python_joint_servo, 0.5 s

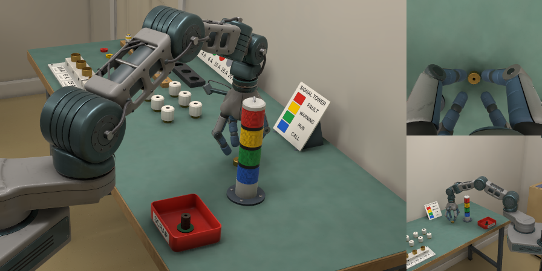R joints 48 -38 59 58 0 63 34, 679 -206 51, 0 0 -100, 73 -69 0, 43, tips 0 -32 158, 31 0 157, 0 31 157, -31 0 157. Torso joints 596. Base. Camera -675 -787 852, 79 40 -47, 47 -88 5
arm.servo_j([0.831, -0.670, 1.029, 1.019, 0.001, 1.093, 0.596])
arm.gripper.move(0.043)
arm.move_thumb(0.000, -0.032, 0.158)
arm.move_index(0.031, 0.000, 0.157)
arm.move_middle(0.000, 0.031, 0.157)
arm.move_ring(-0.031, 0.000, 0.157)
torso.move(0.596)
base.move(0.000, 0.000, 0.000)

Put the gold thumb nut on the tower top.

arm.servo_j([0.851, -0.695, 1.102, 0.996, 0.001, 1.043, 0.598])
arm.gripper.move(0.036)
arm.move_thumb(0.000, -0.027, 0.156)
arm.move_index(0.026, 0.000, 0.156)
arm.move_middle(0.000, 0.026, 0.156)
arm.move_ring(-0.026, 0.000, 0.156)
